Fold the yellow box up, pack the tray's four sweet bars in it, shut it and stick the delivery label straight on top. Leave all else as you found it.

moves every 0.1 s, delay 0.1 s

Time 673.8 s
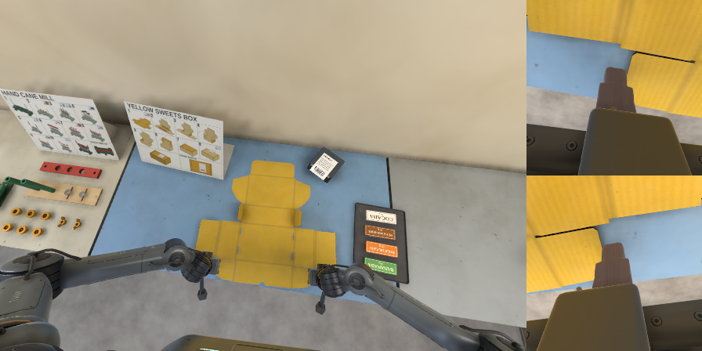C569 R552725231500600500600500490000e618624199 L450725241500600500600500491000e379619236

hold
hold
L500500501
hold
hold
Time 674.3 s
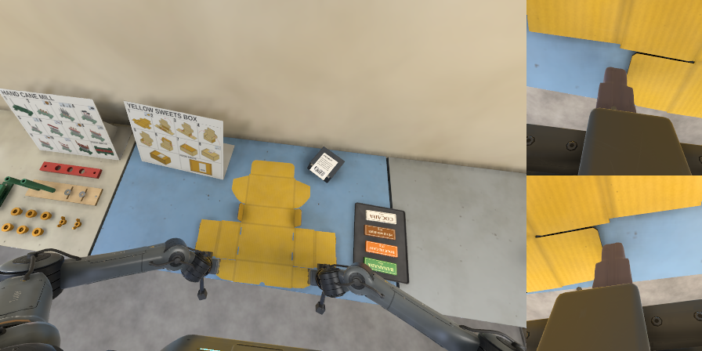C569 R552725232500600500600500490000e618624199 L450725241500600500600500491000e379619236

hold
R499510500 L501509500
R499519501 L502518500e509506503
R499518500 L502518499
R499511500501499500500 L502512500
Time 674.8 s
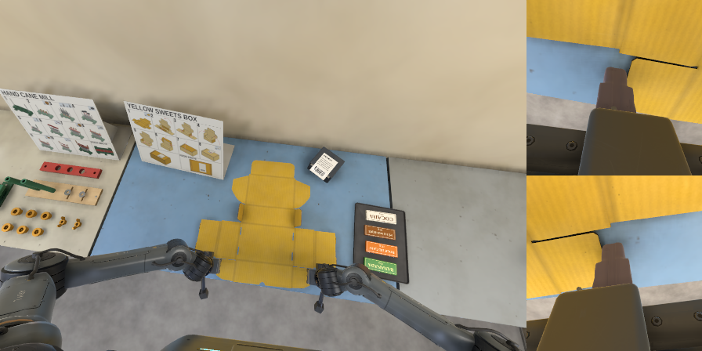C569 R552729232500600500600500490000e616625199 L450729241500600500600500491000e381621237

R496505500 L503505499
R494501501500500500500 L506501499
R495501501 L506501499
R495501500 L504501500
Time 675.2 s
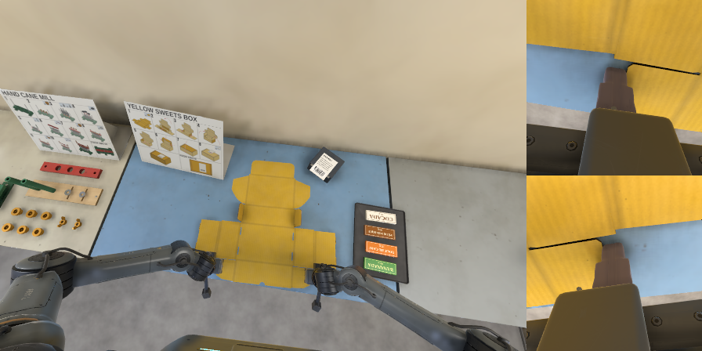C569 R551732232500600500600500491000e615627199 L452733241500600500600500491000e383623237

R495500500 L505500500
R495499500 L505499500
R495495500 L505495500
R494489500 L505489500
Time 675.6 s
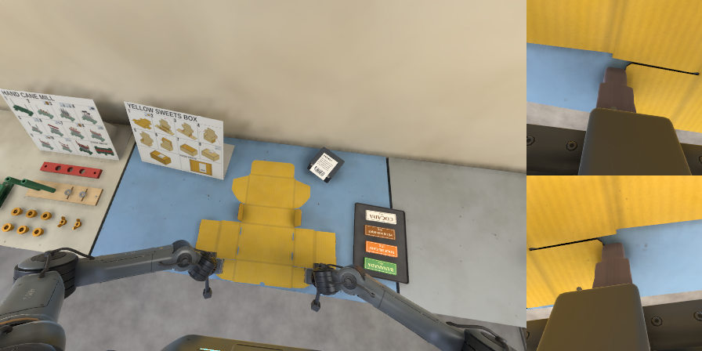C569 R551732232501600500600499491000e614627199 L452732241499600500600501491000e383623237

R493485501 L507485500
R492484501e502499501 L508484499
R491485501e501500502 L510484499
R492486501 L509486499
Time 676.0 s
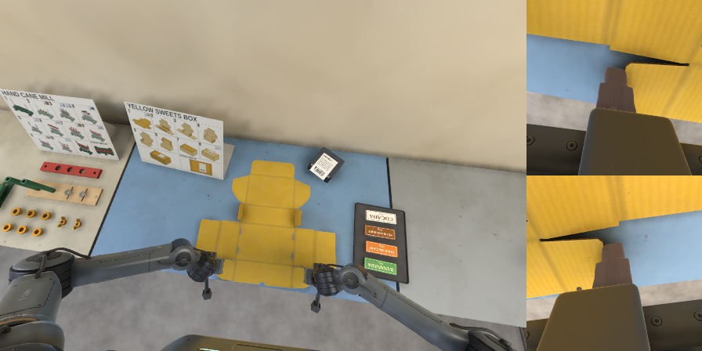C569 R550727232501600500600499491000e615627199 L453727241499600500600501491000e382622237

R502492499 L498493500
R513501498 L487501501
R513511498500500503500 L487510501499500497500
R506518499501500506500 L494517501499500494500
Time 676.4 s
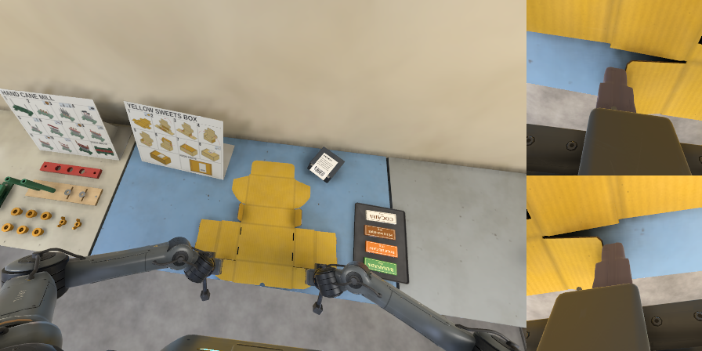C569 R551724232500600500600500491000e617625199 L451724241500600500600500491000e380620236

R502519500501500508500 L498519500499500492500e495495499
R499515501501500509500 L501516499500500491500
R495508502501500508500 L505508501500500492500
R491501500501500506500 L508501499499500494500
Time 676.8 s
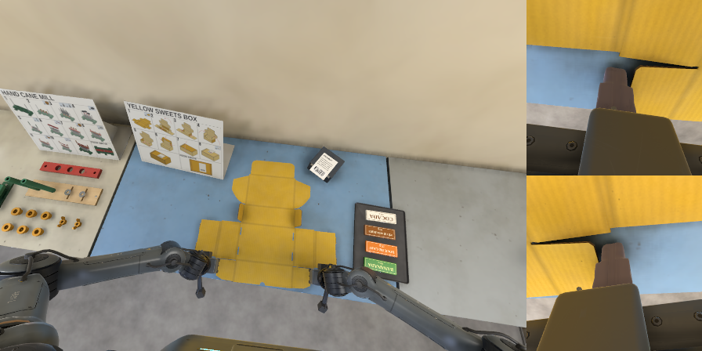C569 R552731232489599501599511491000e619623198 L450731241511599499599489491000e378618235

R490494500501500509500 L510494499499500491500
R490488501501500514500 L510488499499500486500
R487483501502500516500 L513483499499500484500
R484481501502500516500 L517481499499500484500
